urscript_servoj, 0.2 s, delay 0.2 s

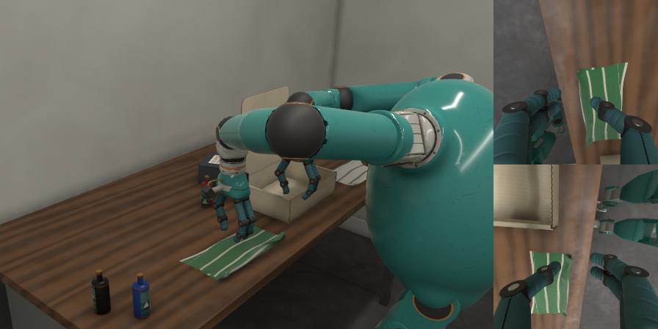R joints 89 13 -64 98 -98 98 94, 317 116 136, -6 4 -100, -99 -10 6, 43, tips 0 -31 146, 12 29 147, -12 29 147. L joints 76 104 -76 126 -83 73 25, 329 391 133, -3 1 -100, 97 -24 -3, 42, tips 0 30 145, 12 -29 147, -12 -29 146. Torso joints 474. Base. Camera -263 1205 704, 52 -76 -38, -82 -58 3
servoj([1.5579, 0.2340, -1.1224, 1.7118, -1.7116, 1.7027, 1.6471]) # right
rq_move(168) # right
set_thumb([0.000, -0.031, 0.146]) # right
set_index([0.012, 0.029, 0.147]) # right
set_middle([-0.012, 0.029, 0.147]) # right
servoj([1.3245, 1.8172, -1.3333, 2.1968, -1.4565, 1.2668, 0.4371]) # left
rq_move(169) # left
set_thumb([0.000, 0.030, 0.145]) # left
set_index([0.012, -0.029, 0.147]) # left
set_middle([-0.012, -0.029, 0.146]) # left
set_torso([0.474])
set_base([0.000, 0.000, 0.0000])

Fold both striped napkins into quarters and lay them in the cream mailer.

servoj([1.3941, 0.6041, -1.0201, 1.9739, -1.5711, 1.6976, 1.2282]) # right
rq_move(166) # right
set_thumb([0.000, -0.031, 0.145]) # right
set_index([0.012, 0.030, 0.147]) # right
set_middle([-0.012, 0.030, 0.147]) # right
servoj([1.4071, 1.7233, -1.3888, 2.1830, -1.4734, 1.2885, 0.1628]) # left
rq_move(166) # left
set_thumb([0.000, 0.031, 0.145]) # left
set_index([0.012, -0.030, 0.147]) # left
set_middle([-0.012, -0.030, 0.146]) # left
set_base([0.000, 0.000, 0.0001])
